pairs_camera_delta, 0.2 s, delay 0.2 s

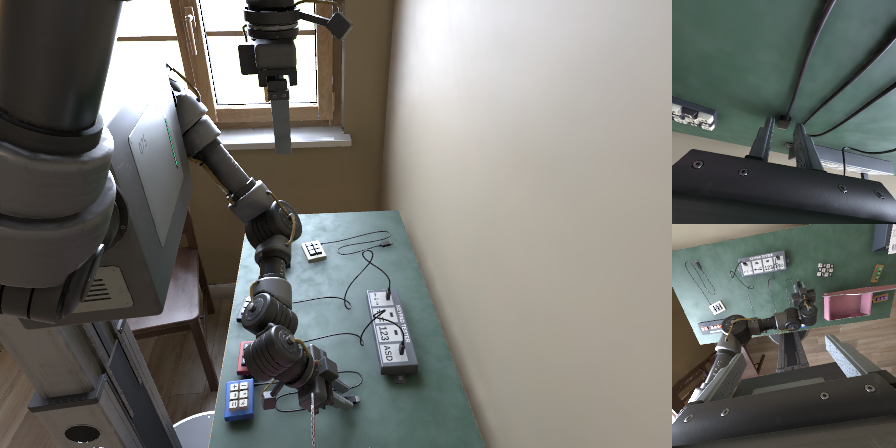R -78 -138 580, 0 81 58, 16 57 -80, 110. L 16 345 817, 61 59 54, -16 -57 80, 28. Camera 1597, 0 -81 -58

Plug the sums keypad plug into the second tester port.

R: position x=+0 y=+0 z=+0 | L: position x=+0 y=+4 z=+3 rotation rx=-0.1 ry=+0.0 rz=+0.0 grip=-28
